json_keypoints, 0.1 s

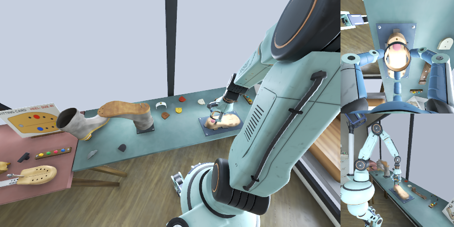R 273 -224 133, 1 1 -100, 77 -64 1, 59, tips 0 -38 141, 33 18 142, -31 18 140. Base. Camera 37 183 717, 51 -21 -84, -38 -93 0
{"arm": {"points": [271.3, -224.3, 252.5, 242.8, -198.4, 132.2, 303.2, -248.9, 132.8], "thumb": [0.0, -38.0, 141.3], "index": [33.4, 18.4, 141.8], "middle": [-30.9, 18.3, 140.1]}, "base": [0.0, 0.0, 0.000]}

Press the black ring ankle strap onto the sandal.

{"arm": {"points": [271.7, -223.3, 246.5, 248.8, -202.2, 126.3, 298.0, -243.3, 126.8], "thumb": [0.0, -24.9, 137.1], "index": [17.0, 8.0, 135.8], "middle": [-16.9, 8.2, 135.1]}, "base": [-0.1, 0.1, 0.000]}
